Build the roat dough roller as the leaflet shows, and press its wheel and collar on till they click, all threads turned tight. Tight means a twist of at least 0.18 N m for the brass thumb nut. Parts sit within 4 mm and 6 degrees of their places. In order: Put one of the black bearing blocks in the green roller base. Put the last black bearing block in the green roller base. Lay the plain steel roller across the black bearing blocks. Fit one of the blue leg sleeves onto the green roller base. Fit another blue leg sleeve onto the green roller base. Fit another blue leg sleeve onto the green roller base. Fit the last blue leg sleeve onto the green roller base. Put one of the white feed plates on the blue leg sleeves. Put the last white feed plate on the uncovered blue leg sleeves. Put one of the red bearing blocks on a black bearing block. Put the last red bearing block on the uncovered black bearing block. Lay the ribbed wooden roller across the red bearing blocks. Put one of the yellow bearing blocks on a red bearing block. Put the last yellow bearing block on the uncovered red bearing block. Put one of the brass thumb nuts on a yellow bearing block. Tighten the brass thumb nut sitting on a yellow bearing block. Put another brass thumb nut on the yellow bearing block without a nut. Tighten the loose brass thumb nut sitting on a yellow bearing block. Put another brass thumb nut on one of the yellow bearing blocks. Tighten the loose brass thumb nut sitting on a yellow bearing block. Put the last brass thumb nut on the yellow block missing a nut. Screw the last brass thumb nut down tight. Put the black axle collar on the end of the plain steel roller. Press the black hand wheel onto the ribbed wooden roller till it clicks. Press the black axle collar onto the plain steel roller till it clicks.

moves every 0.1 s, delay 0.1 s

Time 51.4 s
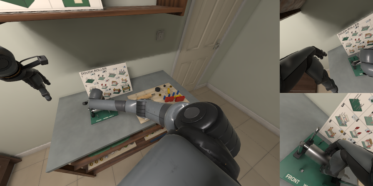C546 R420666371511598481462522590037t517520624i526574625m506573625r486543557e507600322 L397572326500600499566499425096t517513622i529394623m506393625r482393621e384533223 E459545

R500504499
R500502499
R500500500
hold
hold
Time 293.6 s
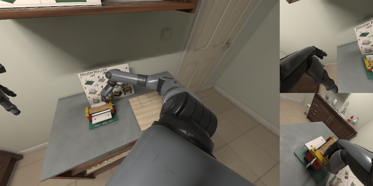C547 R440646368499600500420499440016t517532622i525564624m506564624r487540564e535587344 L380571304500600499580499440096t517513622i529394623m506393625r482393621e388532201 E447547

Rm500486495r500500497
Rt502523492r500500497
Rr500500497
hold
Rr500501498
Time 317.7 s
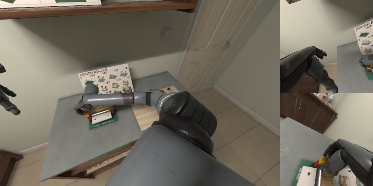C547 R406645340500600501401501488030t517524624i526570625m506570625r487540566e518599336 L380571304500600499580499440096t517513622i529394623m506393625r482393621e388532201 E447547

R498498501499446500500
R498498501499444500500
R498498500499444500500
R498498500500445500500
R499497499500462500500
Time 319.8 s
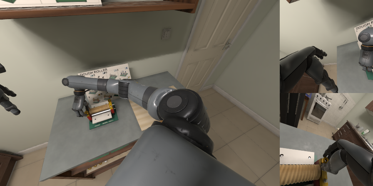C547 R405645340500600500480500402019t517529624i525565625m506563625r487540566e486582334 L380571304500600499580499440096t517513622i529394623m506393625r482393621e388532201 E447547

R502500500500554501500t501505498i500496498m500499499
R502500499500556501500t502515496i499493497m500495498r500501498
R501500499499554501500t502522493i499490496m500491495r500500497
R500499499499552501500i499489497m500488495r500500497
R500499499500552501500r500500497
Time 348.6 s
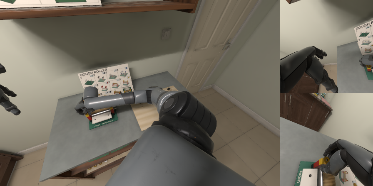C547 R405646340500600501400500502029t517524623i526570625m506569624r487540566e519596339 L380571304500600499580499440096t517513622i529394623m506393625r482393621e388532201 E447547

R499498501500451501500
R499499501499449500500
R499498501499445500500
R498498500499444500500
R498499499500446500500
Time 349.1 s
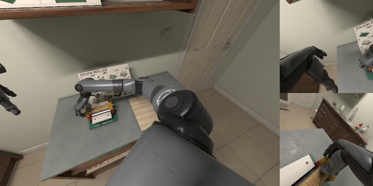C547 R405646340500600501441500419029t517524623i526570625m506569624r487540566e502585341 L380571304500600499580500440096t517513622i529394623m506393625r482393621e388532201 E447547

R499500499500462500500
R499500499499483499500
Rt498498500
hold
hold
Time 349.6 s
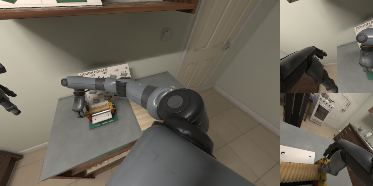C547 R405645339500600499492499400028t517525623i526570625m506569624r487540566e483579334 L380572304500600499580499440096t517513622i529394623m506393625r482393621e388532201 E447547

Rt499498501
R500500500500501500500t500502501i500496500m500497501
R500500500500503500500t501508500i499490500m500491500
R501501501500512500500t501503500i500498500m500499500
R501501501500531500500t501509497i500497498m500498498r500500499
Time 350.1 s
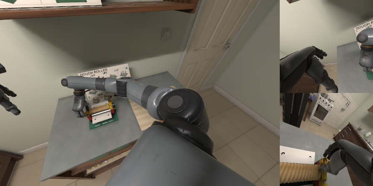C547 R405645339500600499490499401022t516527624i525566625m506566625r487540566e484579334 L380572304500600500580499440096t517513622i529394623m506393625r482393621e388532201 E447547

R501501500500548500500t502516495i500494497m500496497r500500497
R502500499500554501500t502519494i499492498m500492497e560515520
R501499498500554501500t502516495i499492498r500500497
R500499497499551501500t502516495i499491498m500491497r500500497e543519501
R500499498499549501500i499490497m500490496r500500497
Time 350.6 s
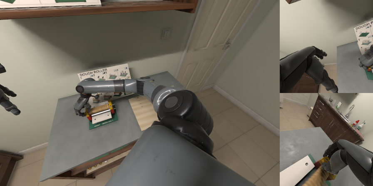C547 R405646340501600501420501440017t516532623i525565624m506566624r487540563e509586343 L380571304500600499580499440096t517513622i529394623m506393625r482393621e388532201 E447547

R500499498500549501500r500500497e523527486
R499499498501550501500r500500497
R499499498500553501500
R499499498500555500500
R499499499501556500500t504517495r500501499
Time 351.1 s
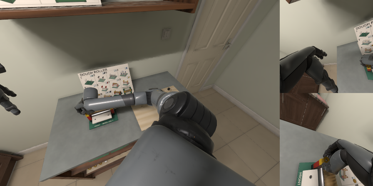C547 R405646340499600499408500540016t515532623i525564624m506565624r487540558e517605331 L380572304500600499580499440096t517513622i529394623m506393625r482393621e388532201 E447547

R499498499501557500500e467519469
R499498499501557499500
R499499500500556499500r500501499
R499499500500556499500e450495471
R499498500501556499500
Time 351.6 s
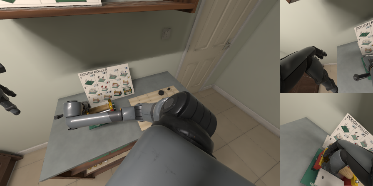C547 R405646340499600499479501598016t516531623i525564624m506565624r487541557e502611317 L380571304500600499580499440096t517513622i529394623m506393625r482393621e388532201 E447547

R500498499501542498500
R500498499501519498500
R501498499
R501498499500500500500
Rt503516495i499492498r500501500
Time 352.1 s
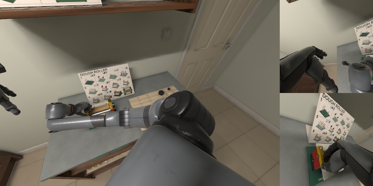C547 R405646339500600500537500593016t516531623i525564624m506565624r487542557e486607308 L380572304500600499580499440096t517513622i529394623m506393625r482393621e388532201 E447547

R501499499500499500500t501508498i500496499m500496499
R501499499500496500500t499500500i500499500m500501500r500499500
R501499499500481500500t500499500i500501500r500499500e517505514
R501499500500460500500t500498500i500501500m500501500
R502500500500448500500t500498500i500502500m500502500
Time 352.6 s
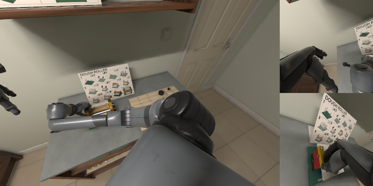C547 R405646339499600500525501597020t516530623i525566625m506566624r487542557e490608311 L380572304500600499580499440096t517513622i529394623m506393625r482393621e388532201 E447547

R503500499500444500500t500497500i500503500m500503500e549501533
R502500499500444500500m500502500
R501500500500444500500t500497500m500500499r500500502
R501500500500444500500m500500501r500499505e534480533
R501499501500444501500t500498500m500501501r500498506
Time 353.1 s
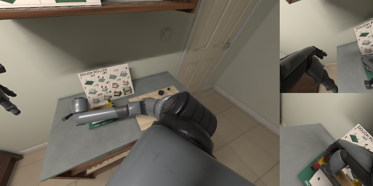C547 R405646340501600500423500564026t516526623i526569625m506568624r487542558e516604331 L380571304500600499580499440096t517513622i529394623m506393625r482393621e388532201 E447547

R500499501499446501500r500499506
R500499502499448501500
R500499502499451500500
R499499502499453500500r500500501
R498498502499453500500r500500501
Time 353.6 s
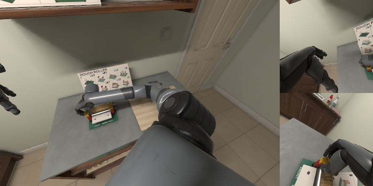C547 R405645339500600501402500480028t516524623i526569625m506570625r487540565e518590342 L380571304500600499580499440096t517513622i529394623m506393625r482393621e388532201 E447547

R498498501499450500500
R498498500499446500500r500500501
R498498500499445500500r500500501
R498499500500447500500
R499500499500464500500
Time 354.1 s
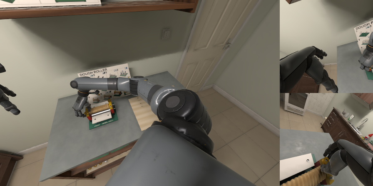C547 R405645340499600500461500408028t517525623i526569625m506570625r487540566e495582339 L380571304500600499580500440096t517513622i529394623m506393625r482393621e388532201 E447547

R499500499499485499500
R501500500t499498501
hold
Rt499500500i500498500m500498500
R500501501500503500500t500505500i500495500m500492500
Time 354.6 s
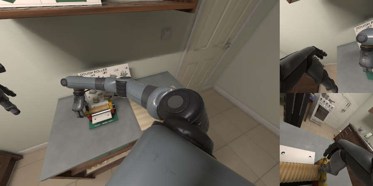C547 R405645339499600499492499400028t516525624i526569625m506570625r487540566e483579334 L380571304500600499580499440096t517513622i529394623m506393625r482393621e388532201 E447547

R500501500500507500500m500494500
R500501500500523500500t501500500i500495500m500494500
R501501500500543500500i500495500m500499500
R502501500499553500500t501503499i500499499m500498499
R502500500499555501500t501511497i500496498m500495497r500500499e556510516
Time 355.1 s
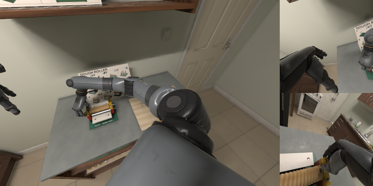C547 R405645340500600501459501409020t517527624i525563625m506563625r487540566e496583339 L380571304501600499580499440096t517513622i529394623m506393625r482393621e388532201 E447547

R501499499500553501500t501518495i499493497m500490496r500500497e548513507
R500499499500550501500t502519494i499489497m500487495e537521496
R499499499499549501500r500500497
R500499499499550501500r500500497
R500499499500550501500r500500497
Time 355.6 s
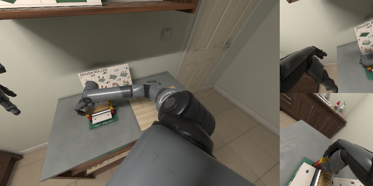C547 R405646340501600500402501483016t517531623i525563624m506564625r487540563e518593341 L380572304501600499580499440096t517513622i529394623m506393625r482393621e388532201 E447547

R500499500501553501500i499492497m500486494r500500497
R500499502501556500500i500495498m500483492r500500497
R502500506500559500500t502517494i500497499m500484493
R505500508500559499500t501511496r500501498 L503499503
R509500509500559498500t500507498i500498500m500482493e460509469
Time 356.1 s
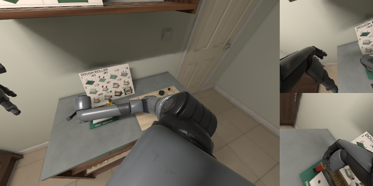C547 R404645339498600499431500573003t519542620i524555622m506569627r487540558e513608327 L380572304501600500580499440096t517513622i529394623m506393625r482393621e389532202 E447547

R509499506500559499500t501506498i500497499r500501499e455501471 L506498503
R505498502501558500500t501507498i500495499m500492497r500501499e451493472
R503499498501552499500m500491497r500501499e453488473 L501499498
R502499493500531498500r500501499 L499499495
R501499491500511499500i499493498m500489496 L500499494
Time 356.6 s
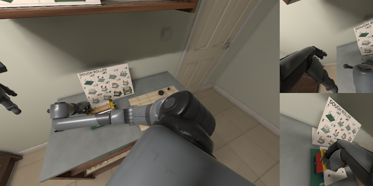C547 R405646340499600500528501596000t519546619i524557623m506559624r487542557e489607310 L380572304500600499580499440096t517513622i529394623m506393625r482393621e388532200 E447547

Rt500503499i500495499m500489496
R502500492t500501500i500496499m500489496 L503498497
Rt499499500i500497499m500490496
Rt499494502i500502500m500495497r500499503
Rt499485503i501510501m500502498r500498507
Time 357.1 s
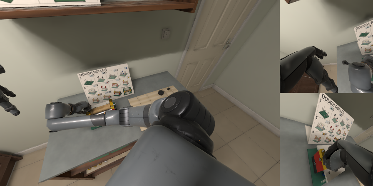C547 R405645340499600500536500593000t518544620i524556624m506563626r486543556e486606309 L380572304500600499580499440096t517513622i529394623m506393625r482393621e388532200 E447547

R501501494t499481503i501514501m500506498r500499507
Rt499484502r500499506 L501499500
R502500498m500501499r500499505 L501499501
R501500499i500502500
Rt500499500m500498499
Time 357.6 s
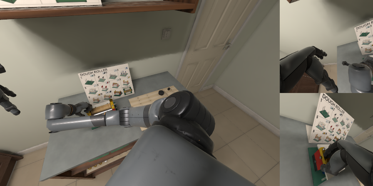C547 R405646339500600500536500593031t517524624i526570624m506573625r487540565e486606309 L380571304500600499580499440096t517513622i529394623m506393625r482393621e388532201 E447547

R500500500 L501500500
Rm500498499
Rm500498499
Rm500497500
R500499499
R500499499500495500500
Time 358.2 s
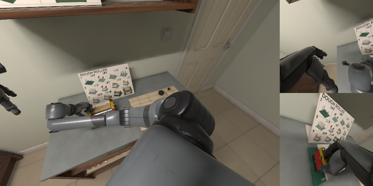C547 R405646339500600500537500593031t517523624i526570625m506571624r487540567e486606309 L380572304500600499580499440096t517513622i529394623m506393625r482393621e388532201 E447547

R499500499500477500500
R500500499500458500500
R502500500500450500500e545506531
R502500500500449500500m500501500
R502501500500448500500
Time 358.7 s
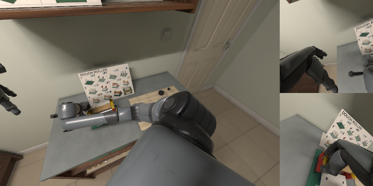C547 R405646340500600500476500597030t517523624i526570625m506569624r487540567e499609318 L380572304500600500580499440096t517513622i529394623m506393625r482393621e388532201 E447547

R501501499500448500500e540488531
R501500499500448501500 L499500499
R501500500499449501500
R502500502499449500500
R501499504500449500500
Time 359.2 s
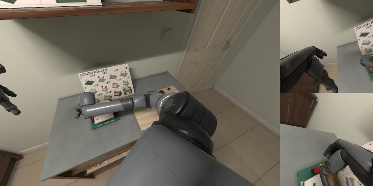C547 R405646339500600501406500534032t518522624i526570625m506570624r487540567e518602334 L380572304500600500580499440096t517513622i529394623m506393625r482393621e388532201 E447547

R500499505499451501500
R499499506499453500500t497503499
R498499506500453500500t496505499
R497499503499452501500t496506499
R497498500499451500500t497506499
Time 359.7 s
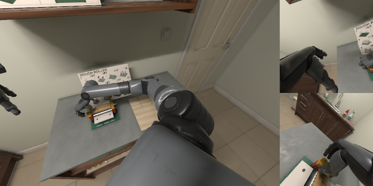C547 R406646340500600501416501446034t518520624i526570625m506570624r487540567e513587344 L380572304500600499580500440096t517513622i529394623m506393625r482393621e388532201 E447547

R498499501500450500500t496506499
R497501501499463500500t495504499
R497502500498484500500
Rt499500500
Rt500499501
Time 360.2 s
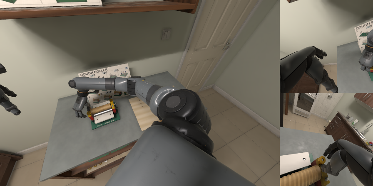C547 R406646339499600500462499408028t515526623i526570625m506570624r487540567e496582340 L380572304500600499580499440096t517513622i529394623m506393625r482393621e388532201 E447547

Rt500498501
Rt501497501
Rt502497501
R505501500
R513500500t502497500
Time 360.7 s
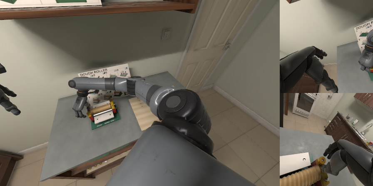C547 R405646339499600500462499408029t515525624i526570625m506570624r487540567e495582340 L380572304500600499580499440096t517513622i529394623m506393625r482393621e388532201 E447547

R513500500t502497500
R507500500
R502501500t502497501
Rt501497501
Rt500499500i500499500m500499500
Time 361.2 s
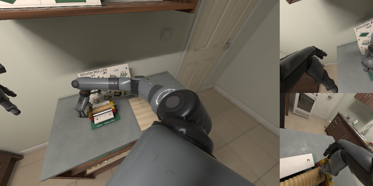C547 R409646339499600500462499408031t518523624i526570625m506570624r487540567e499583341 L380571304500600499580499440096t517513622i529394623m506393625r482393621e388532201 E447547

Rt499506500i499494500m500494500
Rt499511500i499489500m500489500
Rt500507498i500498499m500498499r500500499
Rt501518494i500493497m500493496r500500497
Rt502525490i499491496m500489494
